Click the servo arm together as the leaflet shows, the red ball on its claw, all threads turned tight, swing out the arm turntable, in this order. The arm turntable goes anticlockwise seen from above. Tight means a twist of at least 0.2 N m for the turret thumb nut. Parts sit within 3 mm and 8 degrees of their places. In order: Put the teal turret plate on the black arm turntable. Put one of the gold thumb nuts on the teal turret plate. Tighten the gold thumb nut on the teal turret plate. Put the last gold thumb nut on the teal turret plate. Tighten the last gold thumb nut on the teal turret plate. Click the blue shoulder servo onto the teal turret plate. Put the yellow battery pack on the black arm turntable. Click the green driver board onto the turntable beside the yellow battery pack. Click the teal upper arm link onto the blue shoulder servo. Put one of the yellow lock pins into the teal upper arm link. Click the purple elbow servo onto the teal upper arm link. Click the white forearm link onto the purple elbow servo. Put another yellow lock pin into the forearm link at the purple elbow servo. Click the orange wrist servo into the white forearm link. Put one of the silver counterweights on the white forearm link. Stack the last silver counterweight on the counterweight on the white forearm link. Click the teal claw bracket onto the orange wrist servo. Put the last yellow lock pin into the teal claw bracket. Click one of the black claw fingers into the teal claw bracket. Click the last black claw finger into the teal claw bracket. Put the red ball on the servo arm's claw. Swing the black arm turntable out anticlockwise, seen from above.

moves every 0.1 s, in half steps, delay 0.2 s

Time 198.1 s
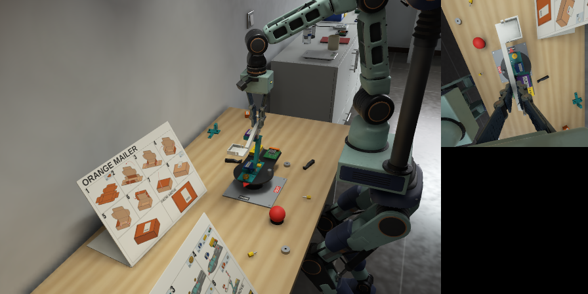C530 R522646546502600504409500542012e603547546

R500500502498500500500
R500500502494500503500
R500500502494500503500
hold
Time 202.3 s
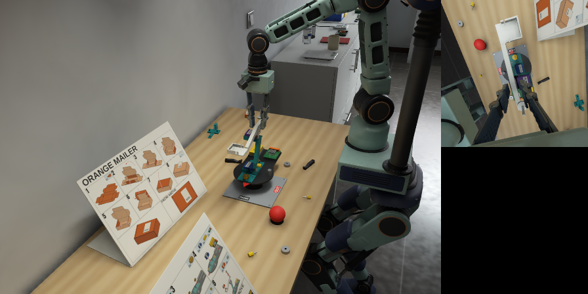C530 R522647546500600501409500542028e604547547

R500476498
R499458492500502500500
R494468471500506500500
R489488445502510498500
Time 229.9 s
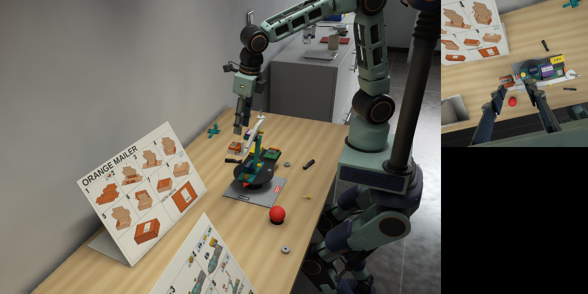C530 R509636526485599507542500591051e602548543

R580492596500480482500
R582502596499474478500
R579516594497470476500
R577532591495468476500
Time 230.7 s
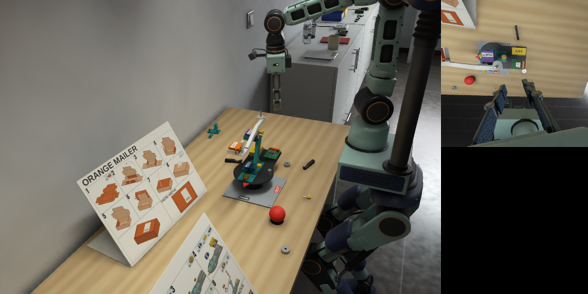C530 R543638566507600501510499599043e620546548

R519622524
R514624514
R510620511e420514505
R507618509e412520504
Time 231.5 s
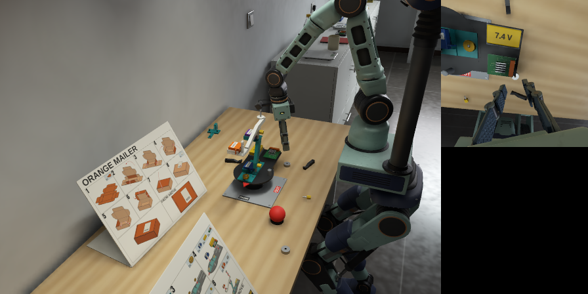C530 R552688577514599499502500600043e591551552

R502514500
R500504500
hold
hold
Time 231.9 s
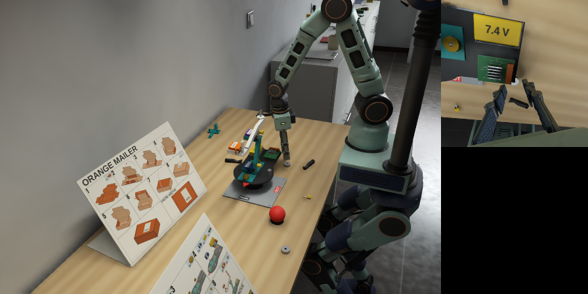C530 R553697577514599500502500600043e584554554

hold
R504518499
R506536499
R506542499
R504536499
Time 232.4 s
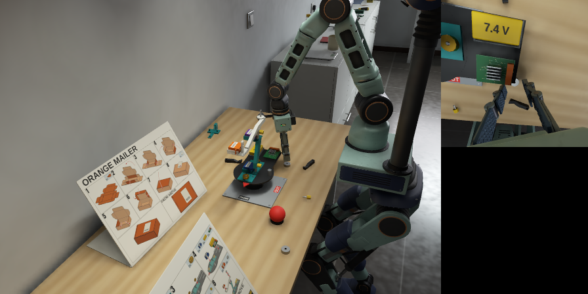C530 R553700577513599500502500600043e582554554

R504528499
R502518502502500500500
R502508502
R500502500500500500500
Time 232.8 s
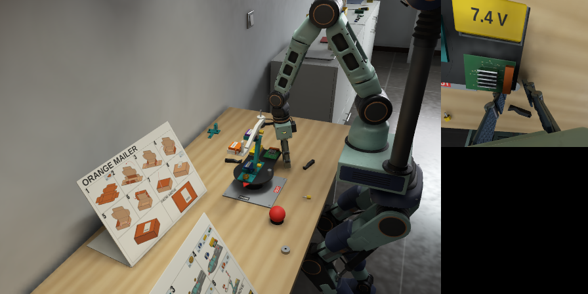C530 R554707577514599500502500600043e575558556

hold
hold
R500500500500500500460
R500500500500500500460
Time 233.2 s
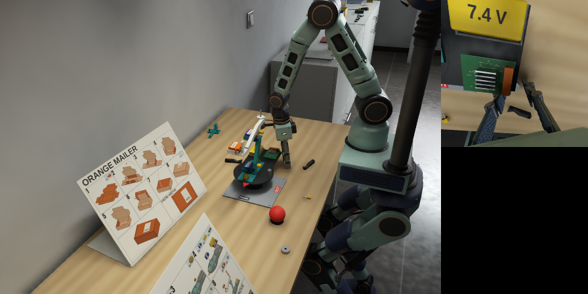C530 R554708577514599500502500600043e574559556

R500500500500500500460
R500500500500500500466
hold
hold
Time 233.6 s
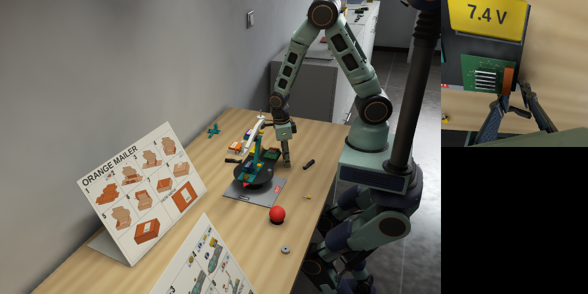C530 R554708577514599500502500600026e574559556

hold
hold
R500476500
R500450500
R500428498
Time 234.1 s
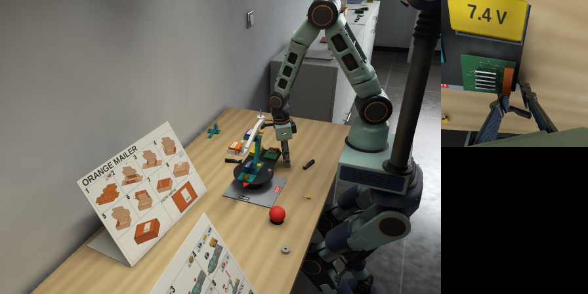C530 R554707577514599500502500600026e574559556

R500414498
R500398500
R500386500
R500380500
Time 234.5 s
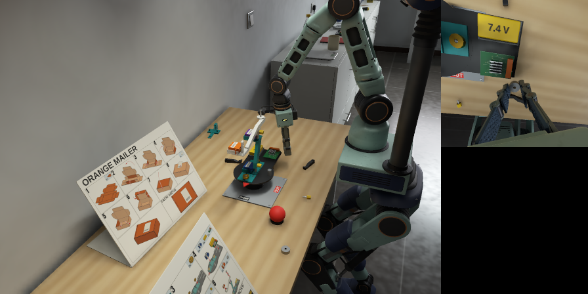C530 R554690577513599500501499600026e588552553

R498380498
R496382497500502498500
R491380495500504498500
R476388485498510498500
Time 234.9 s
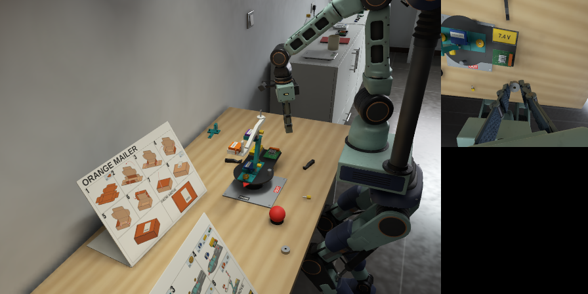C530 R554664577513599501502499600026e611546550

R456398472500518498500
R434414458499526496500
R420432448500532498500
R414452447502534500500
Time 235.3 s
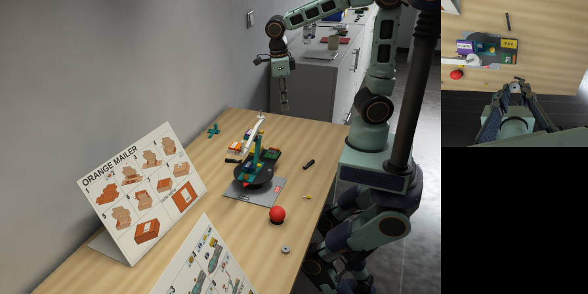C530 R547640573513599499512499599026e619546549

R418466446502532500500
R434482456500526500500
R451496468498520500500
R474510483498512502500
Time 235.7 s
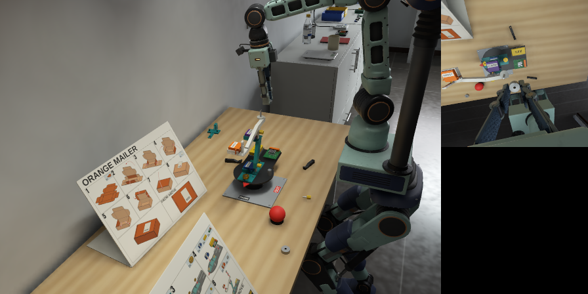C530 R530630561514599497535498593026e607547549

R491516493
R498512498
R500504500500500500500
hold
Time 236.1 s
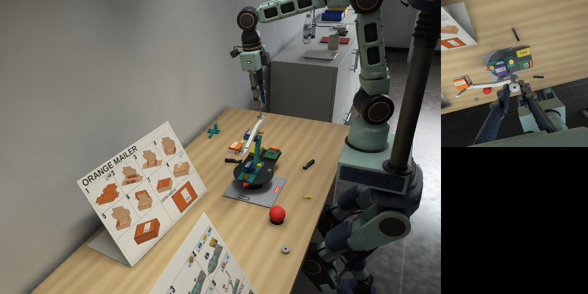C530 R525632558513599495542499591026e601548548

hold
hold
R500506502
R501510504
R501510504498500500500
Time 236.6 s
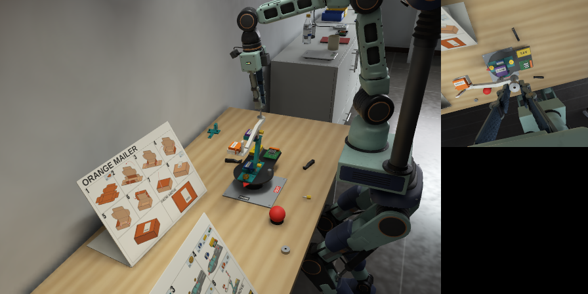C530 R525633558513599495542499591026e601548548

R500506502
R500506500
R500506500
R500506500
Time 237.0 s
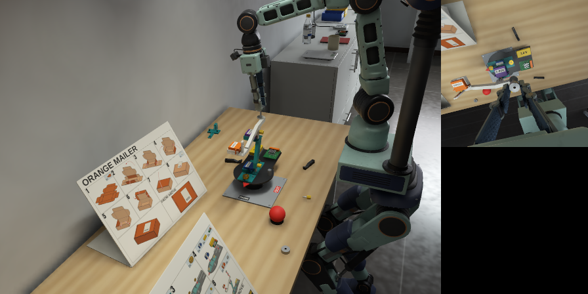C530 R525635559513599495542499591026e601548548

R500506500
hold
hold
R500500500
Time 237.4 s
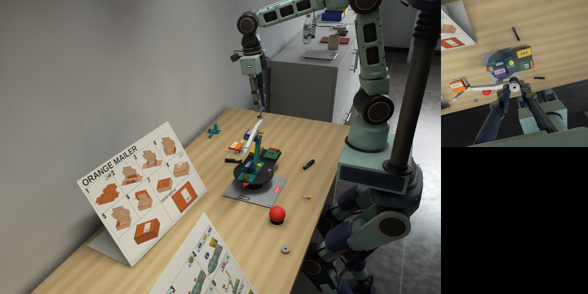C530 R525636559513599495542499591026e600548548

hold
R500502500
R500514500
R500526500
R500528500
R500522500
hold
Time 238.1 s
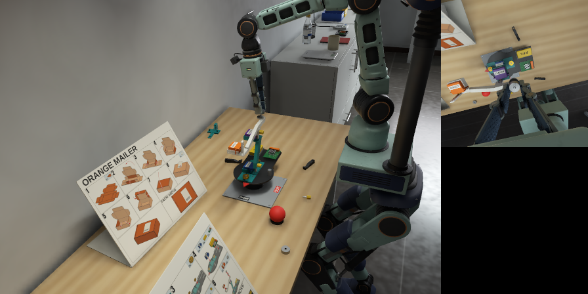C530 R525639559513599495542499591026e600548548

R500502500
hold
hold
R500502500500500500511
hold
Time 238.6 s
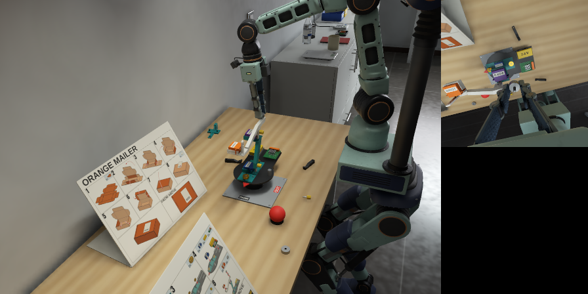C530 R525642559513599495542499591026e599548548

R500500500
hold
hold
hold
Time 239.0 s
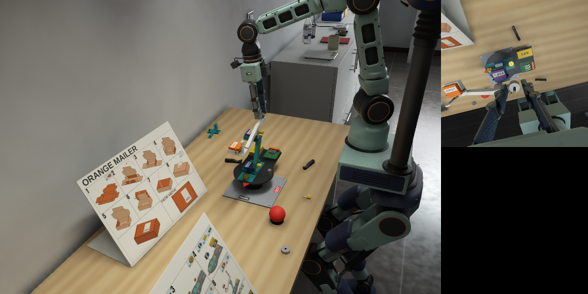C530 R525642559513599495542499591037e599548548

R496476501
R494452499
R498446484500496502500
R501456466500492502500
R504484441500488502500
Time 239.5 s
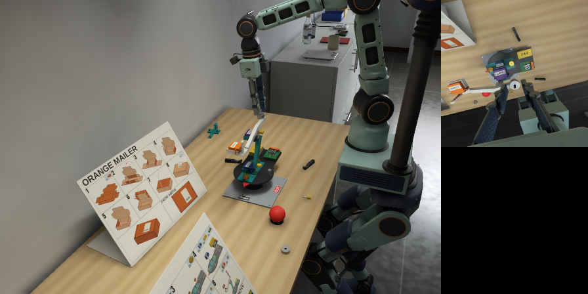C530 R525637559513599495542499591037e600548548

R508518424498484502505
R510546410499480504500
R513562401499478504500
R513572399499478504500
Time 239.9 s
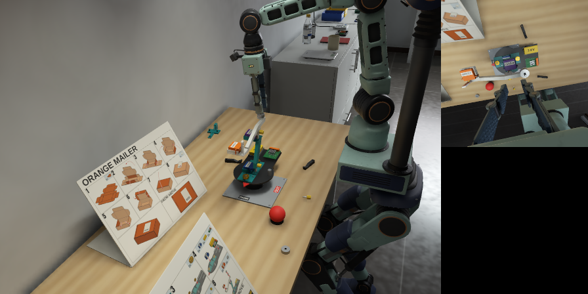C530 R526633547511599496534500594038e603547547

R511574402499478504500
R511576400499478506500
R511574402499478506500
R513574399499478504500
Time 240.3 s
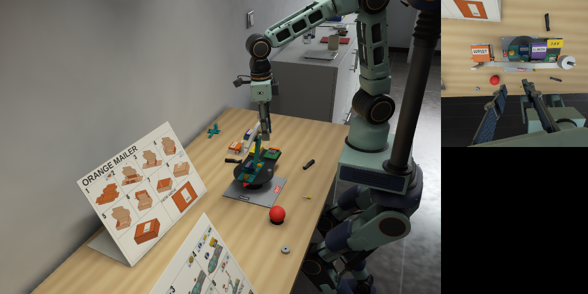C530 R528648525509600497518501598042e602548543

R513576399499478504500
R513576399499478504500e460518455
R511574402499478506500
R509574402499478506500
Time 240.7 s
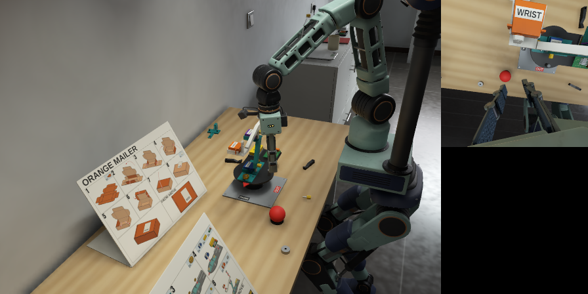C530 R531665503506600499501501600042e594550537

R511576402499478504500
R511574402499478504500
R509572404499478504500
R509562416499482504500
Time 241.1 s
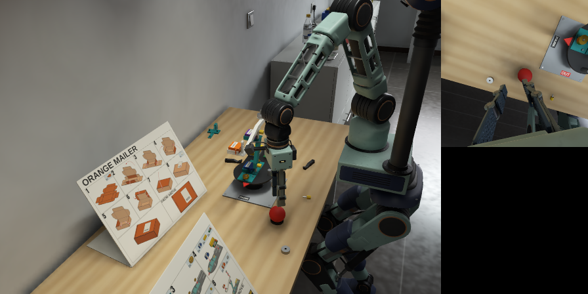C530 R534681481504600500484501599042e584556525

R507550434501486504500
R504532457499490504500
R501520474498494502500
R498508488
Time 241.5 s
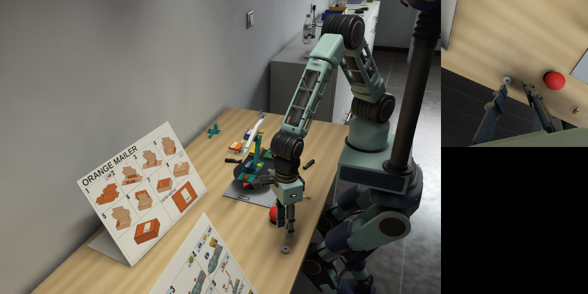C530 R536695463501600501470500595042e577565511

hold
R500500500
hold
hold
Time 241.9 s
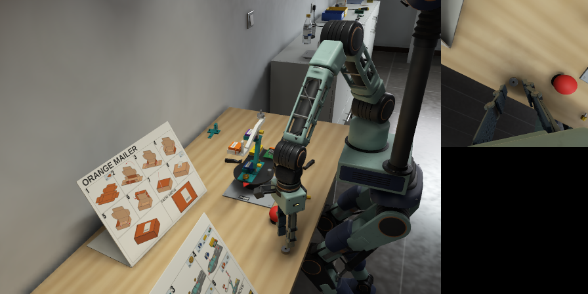C530 R536698459500600500468500595042e576568509

R502518498
R502534498
R500540498
R500536498500498502500
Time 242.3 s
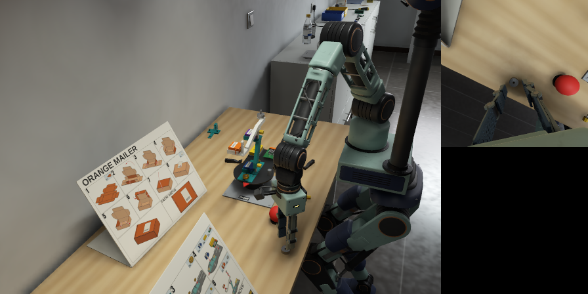C530 R537700459500600500468500595042e575568508

R500526498
R502518500500500500500
hold
R500502500
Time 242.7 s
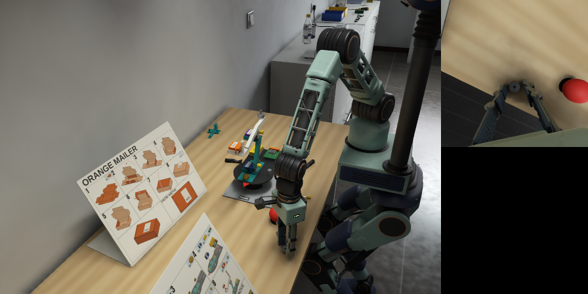C530 R537707459500600501467499594042e573572505

hold
hold
R500500500500500500460
R500500500500500500460
R500500500500500500460
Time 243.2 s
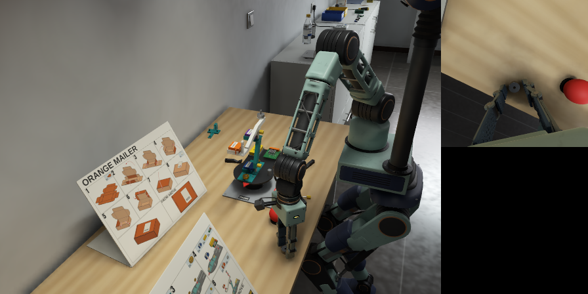C530 R537708459500600500467500595042e572573505

hold
hold
hold
hold
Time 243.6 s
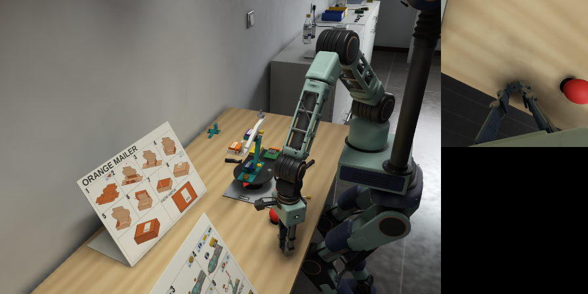C530 R537708459500600500467500595025e572573505

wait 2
Re491502509
Re484502516
R498488502
R499466504
R500446516500506500500
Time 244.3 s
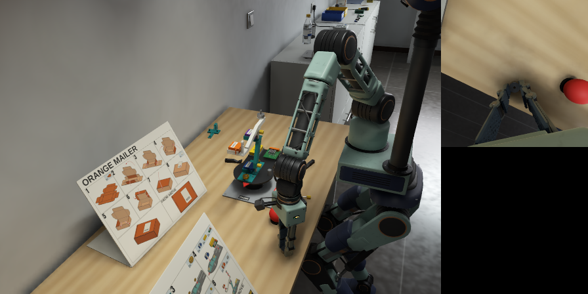C530 R537708459500600500467500594025e571573506

R496438545500516500500
R491434572500522500500
R492428588500526498500
R490424594502530498500
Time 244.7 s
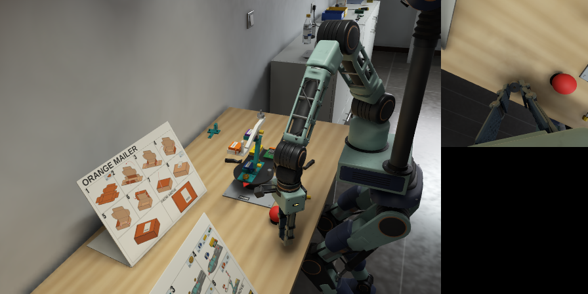C530 R536698463499600500473500596025e575566513

R489422598502532498500
R489424598502532498500
R489422600502532498500
R491422598502530500500
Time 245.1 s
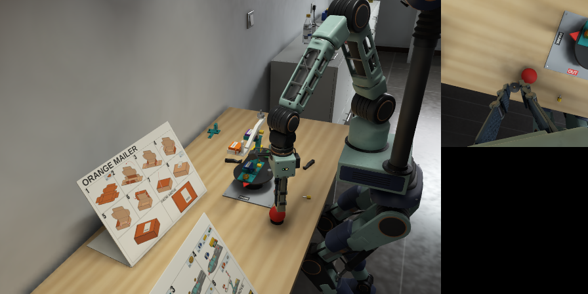C530 R534684481500600500491500600025e585555527

R489422598504530499500
R491424596504530497500
R489424596502532498500
R487420601502532500500
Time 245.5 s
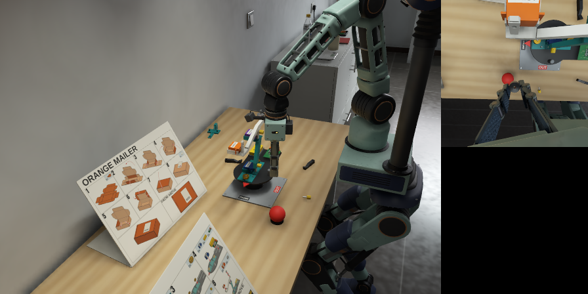C530 R532664506500600500518500598025e599549539

R487422601502530500500
R489422598502530498500
R489424598502532498500
R489428596504530499500
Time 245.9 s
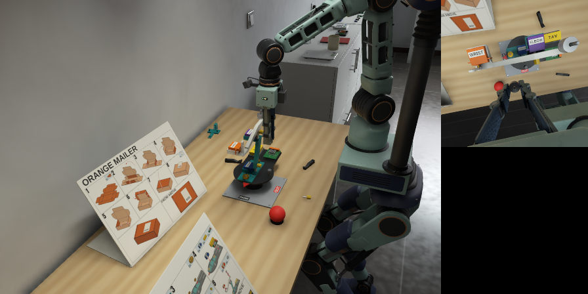C530 R529647527500600500540500592025e609547545

R488436594504528499500
R491456580502526500500
R492484564502522500500
R493508541502516500500
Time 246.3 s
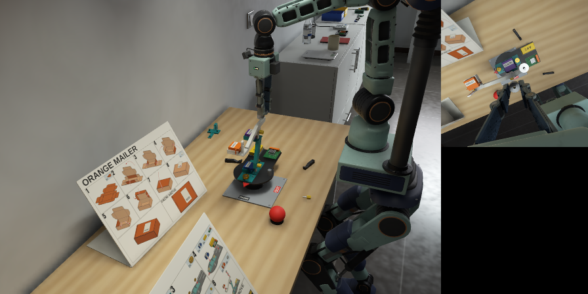C530 R527633546501600501558499582025e613546547

R496520519502510500500
R499518506502506500500
R500510500
hold
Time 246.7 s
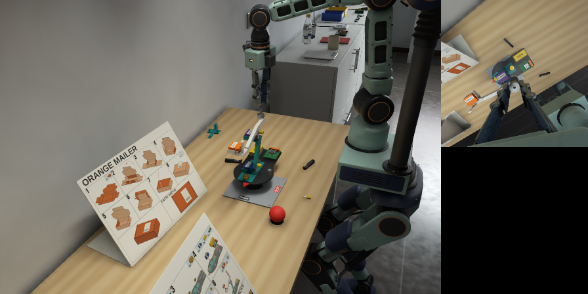C530 R526631558501600501570498572025e611546548

hold
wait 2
R500504500498500502500
R500510500499500504500
R500510500
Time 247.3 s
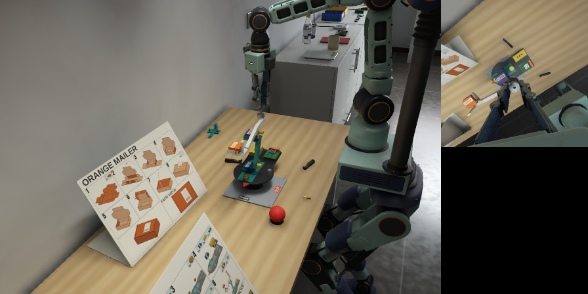C530 R526633558502600502571498571025e610546548

R500506500
R500504500
R500506500
R500508500
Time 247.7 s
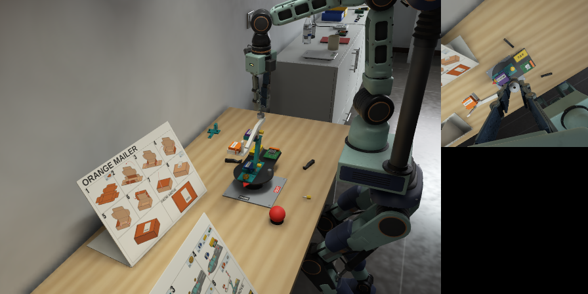C530 R526635558500600501571500571025e611546548

R500508500
hold
hold
hold
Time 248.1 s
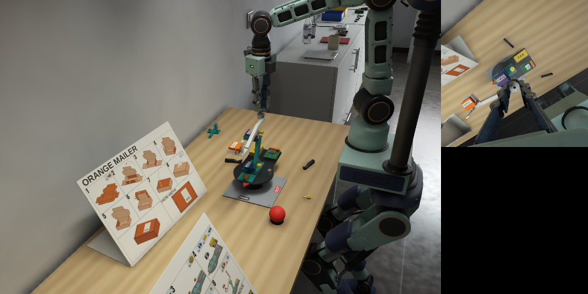C530 R526636558500600501571500571025e611546548

R500508500
R500516500
R500516500
R500510500
hold
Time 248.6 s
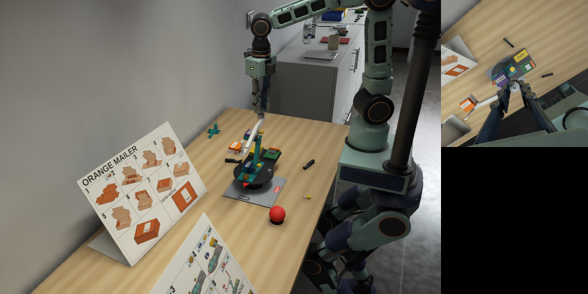C530 R526638558500600501571500571025e610546548

hold
hold
R500500500500500500512
hold
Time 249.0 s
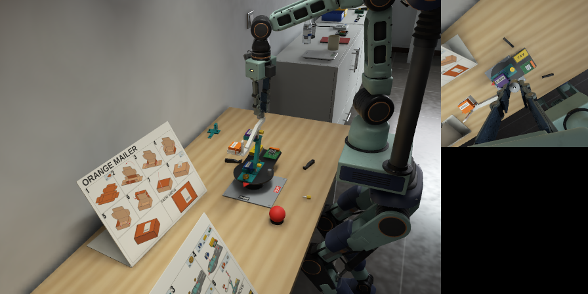C530 R526639558500600501571500571025e610546548

hold
hold
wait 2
R500476500
R498456502
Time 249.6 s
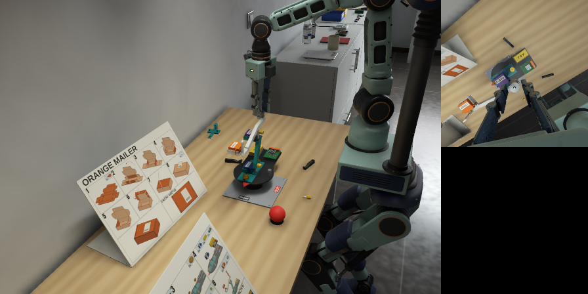C530 R526639558500600501571500571037e610546548

R494462513500492500500
R488486528502484498500
R478516549504474497500
R469538567504462497500
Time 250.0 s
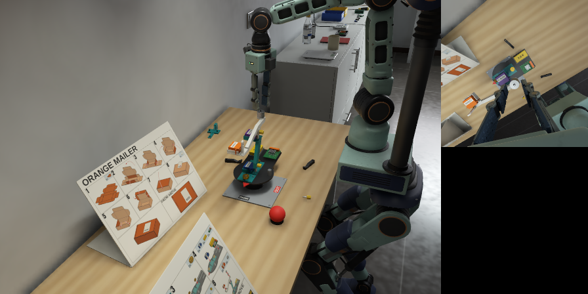C530 R525633559499600501569500573037e611546548

R463552582505454495500
R458558592505448495491
R456560597505446495500
R456562597508446497500
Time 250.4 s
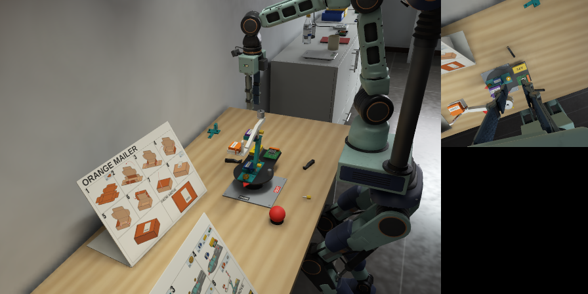C530 R519640573502600504547496588037e600548550

R454564597507444495500
R456562597507444493500
R456560597505446493500
R456560595505446493500
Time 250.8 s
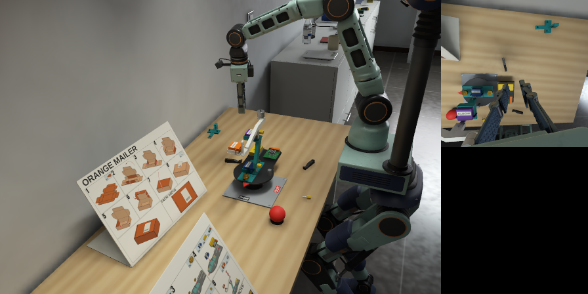C530 R510651591503600508512491599028e583554556

R454562595505444493500
R453564597507444493500
R454562595505446491500
R456560595505446489500
